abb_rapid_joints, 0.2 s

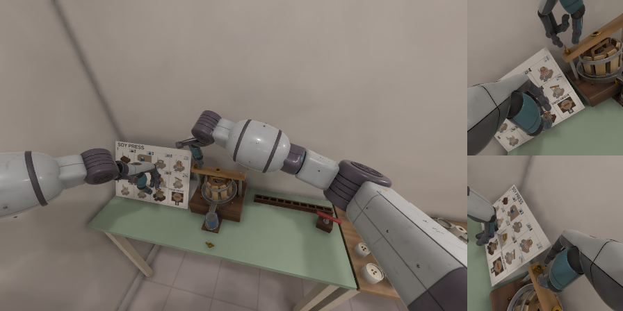R joints 84 11 -74 92 45 -73 43, 704 227 265, 1 1 -100, 83 56 1, 13, tips 21 38 153, 22 89 155, 9 54 92. L joints 94 82 -99 120 51 -45 48, 592 409 196, 1 0 -100, -99 10 -1, 14, tips 22 -41 153, 34 -75 155, 9 -76 154. Torso joints 536. Base. Head 6 38. Camera 155 10 746, 78 8 -62, 11 -99 0
T_ROB_R: MoveAbsJ [83.6,11.5,-74.5,92.1,44.9,-72.7,43.2], vmax, fine, tool0;
T_ROB_R: g_MoveTo 12.8;
T_ROB_R: Set_thumb [21.4,38.4,153.2];
T_ROB_R: Set_index [21.9,89.1,155.2];
T_ROB_R: Set_middle [8.9,54.2,92.4];
T_ROB_L: MoveAbsJ [93.6,82.3,-99.0,119.7,50.7,-44.9,48.3], vmax, fine, tool0;
T_ROB_L: g_MoveTo 13.8;
T_ROB_L: Set_thumb [21.6,-41.2,153.0];
T_ROB_L: Set_index [33.6,-75.2,154.5];
T_ROB_L: Set_middle [8.7,-75.6,154.5];
Set_torso [536.2];
Set_base [0.0,0.0,0.0];
Set_head [6.1,38.2];

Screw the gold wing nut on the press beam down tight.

T_ROB_R: MoveAbsJ [83.5,11.1,-74.3,92.3,43.4,-71.9,43.9], vmax, fine, tool0;
T_ROB_R: g_MoveTo 4.7;
T_ROB_R: Set_thumb [22.3,42.7,151.2];
T_ROB_R: Set_index [24.0,74.9,152.6];
T_ROB_R: Set_middle [8.9,53.7,89.4];
T_ROB_L: MoveAbsJ [93.6,82.3,-99.0,119.7,50.8,-44.9,48.3], vmax, fine, tool0;
T_ROB_L: g_MoveTo 13.9;
T_ROB_L: Set_thumb [21.5,-41.0,153.1];
Set_base [-0.1,0.0,0.0];
